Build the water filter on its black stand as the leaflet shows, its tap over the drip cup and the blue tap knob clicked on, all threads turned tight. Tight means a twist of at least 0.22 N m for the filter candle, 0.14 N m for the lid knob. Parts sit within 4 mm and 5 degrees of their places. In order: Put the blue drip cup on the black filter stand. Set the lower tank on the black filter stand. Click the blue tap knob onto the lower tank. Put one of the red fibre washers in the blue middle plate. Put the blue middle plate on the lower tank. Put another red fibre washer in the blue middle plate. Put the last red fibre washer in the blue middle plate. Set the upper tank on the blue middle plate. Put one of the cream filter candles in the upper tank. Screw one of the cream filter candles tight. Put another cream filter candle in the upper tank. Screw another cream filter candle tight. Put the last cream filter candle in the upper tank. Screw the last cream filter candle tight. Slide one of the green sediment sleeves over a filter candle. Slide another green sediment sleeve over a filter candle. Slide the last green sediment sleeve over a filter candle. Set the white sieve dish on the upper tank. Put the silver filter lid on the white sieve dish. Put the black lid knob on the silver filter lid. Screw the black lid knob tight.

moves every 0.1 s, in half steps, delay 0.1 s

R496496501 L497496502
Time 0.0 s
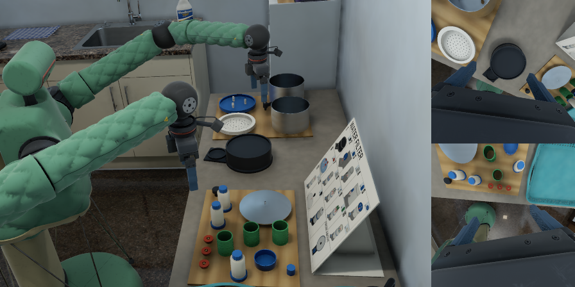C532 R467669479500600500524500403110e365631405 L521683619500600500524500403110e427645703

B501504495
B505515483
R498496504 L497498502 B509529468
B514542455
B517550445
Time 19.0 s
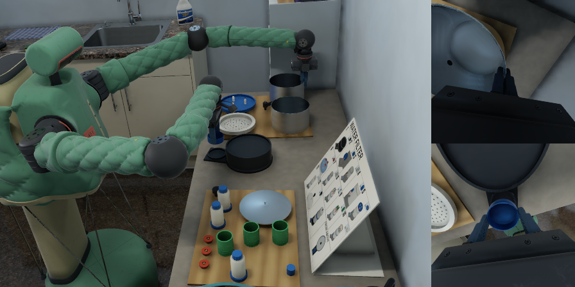C532 R477726616499600500480500402063e448662494 L578723715500600500600500501003e455668751

hold
R497518500500500497500
R497540500
R499550498
R499550498
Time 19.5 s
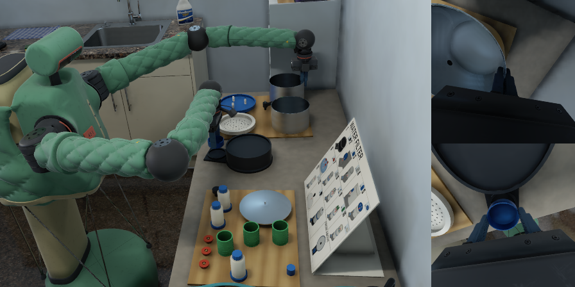C532 R477733616500600500480500402063e449666494 L578723715500600500600500501003e455668751

R497538500
R497526500e506518505
R499520498
R499514498
R498506497
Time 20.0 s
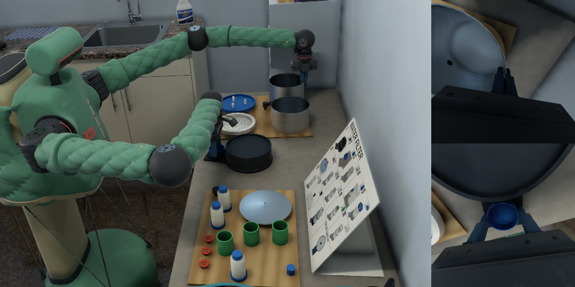C532 R477742616501600500480500402063e450670494 L578723715500600500600500501003e455668751

hold
hold
hold
R497498500502500499513
hold
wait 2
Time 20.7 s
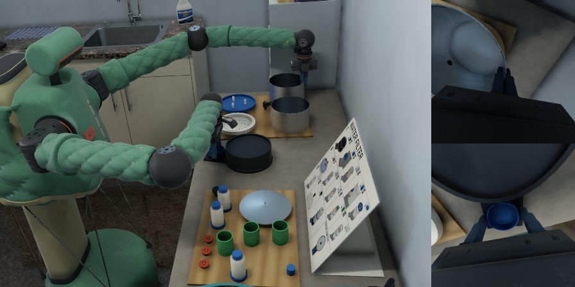C532 R477742616501600501480501402076e450670494 L578723715500600500600500501003e455668751

R499480498 L496482498
R499452496 L495454496
R506424478 L493414490500504500500
R513410448e472464466 L490380480498512501500e514460459
R524418416500500500462 L482370463500518503500e513454455
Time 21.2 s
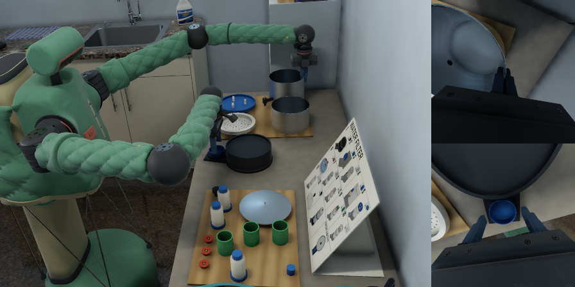C532 R478731613501600501480501402076e445663489 L578712714500600500600500499003e454661750

R535446391 L476374448501522502500e512456456
R541476376 L466406425501522502500e509470463
R543488372 L456444403498522501500e508478471
R543488375 L448476389498522501500
R543488375497502500500 L443488382501522502500
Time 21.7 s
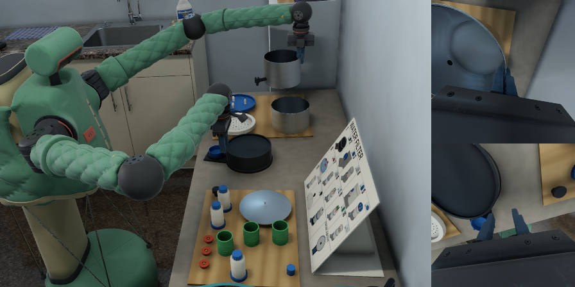C532 R487721586501600501480501402038e432663471 L570689698500600500598500481003e453652747

R541490376e452520446 L443496382501520502500
R542490373e449514449 L443498378500520503500
R541492371e453518455 L441496376500520503500
R541496376e463522465 L444496379500520503500
R543500377e467520470 L443496382500520503500
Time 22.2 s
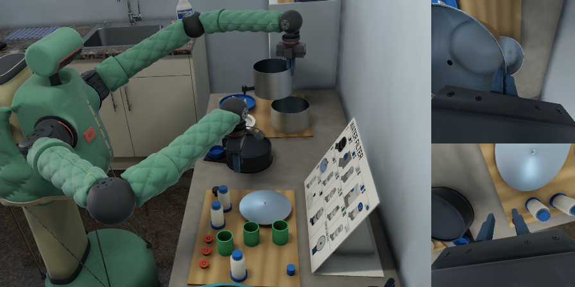C532 R499719551501600500479500402038e416667455 L556688666500600500592500462003e454649743

R543502375e471520475 L443498382500522503500
R541504379e473518478 L445496384501520502500
R541504376e480516483 L443498382501520502500
R541502379500502500500e486516488 L445504384501520502500
R544502379e492514493 L446516385498522501500
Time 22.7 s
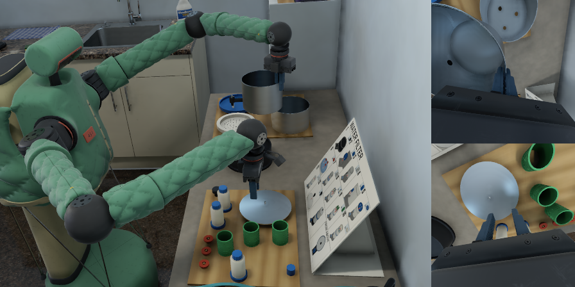C532 R512720514500600501479501402038e404672445 L539688630500600500583500444003e460645727

R543504377e498512497 L447530390498522501500
R542502380 L447542394501520502500
R543502377 L450546397501520502500
R543504377 L453544405501520502500
R539514390 L463536428501514502500e523522435
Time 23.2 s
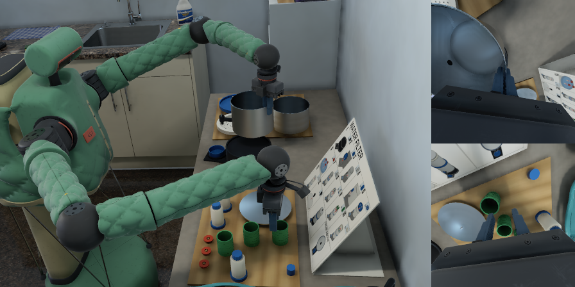C532 R524722479500600501479501402038e402674444 L526699600500600500570500428003e467649712

R531532409 L475520454501508502500e515514451
R521534441 L488506481500504503500e510512470
R511520469
R504504492
R500498500
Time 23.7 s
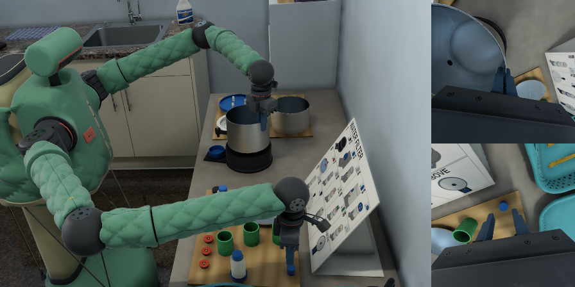C532 R530730461500600501479501402038e403677444 L522704591499600499565500424003e468650707

L497494502
L497494502503500500500
hold
hold
hold
